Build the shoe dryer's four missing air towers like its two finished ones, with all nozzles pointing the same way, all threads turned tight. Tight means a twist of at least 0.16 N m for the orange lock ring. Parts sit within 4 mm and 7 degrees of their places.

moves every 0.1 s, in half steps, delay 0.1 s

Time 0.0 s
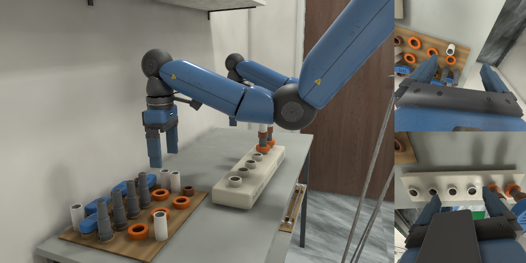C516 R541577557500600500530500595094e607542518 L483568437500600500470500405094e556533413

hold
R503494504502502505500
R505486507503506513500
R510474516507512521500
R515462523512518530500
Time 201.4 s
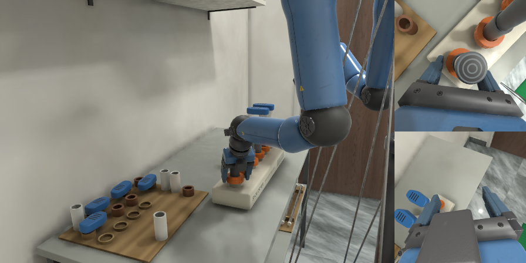C516 R624545602486571569598500520094e646544494 L534612502493589545599500517070e569540404

hold
hold
hold
L500502500500518500500
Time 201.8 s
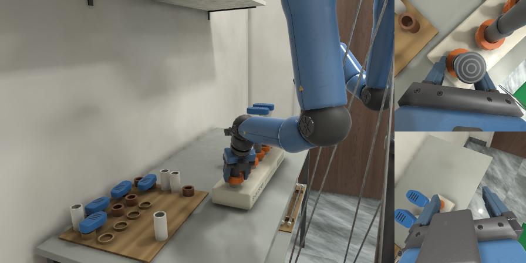C516 R625545602486571569598500520094e646544494 L534612502491589545598500520058e569540404

L498502499498546499500
L498502499498564499500
L497502501500572500500
L497502501500582500500
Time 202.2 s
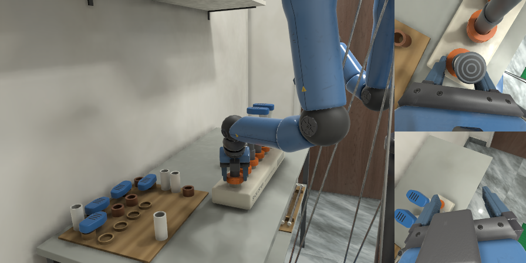C516 R624544602486571569598500520094e646544494 L534612502505589545600499490058e571541408

L497502501500594500500
L499502502500604500500
L498502504502612501500
L498502504502616501500
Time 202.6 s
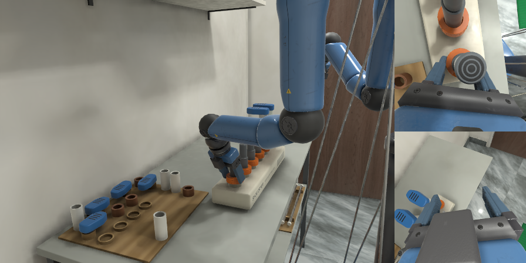C516 R624545602486571569598500520094e646544494 L534612502533589531570499429058e563544422

L499502502502618501500
L499502502502618501500
L501502503500614500512
L499502502500576500500
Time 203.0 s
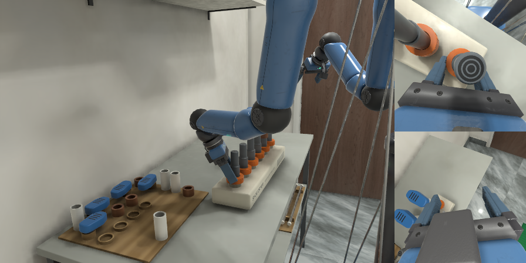C516 R624545602486571569598500520094e646544494 L533612502545589490479500402058e550543440

L500502500503530499500
hold
L500500500500500500500
hold
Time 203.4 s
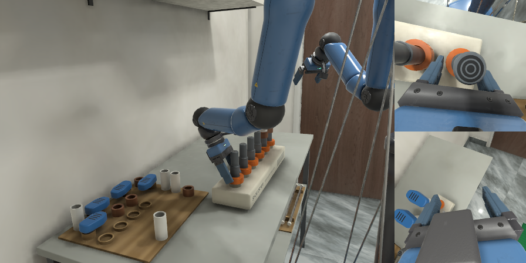C516 R624545602486571569598500520094e646544494 L533612502541589480456500410070e548541447

L500500500500498500500
L500500500500472500500
L501500498500442500500
L500500496500426500500
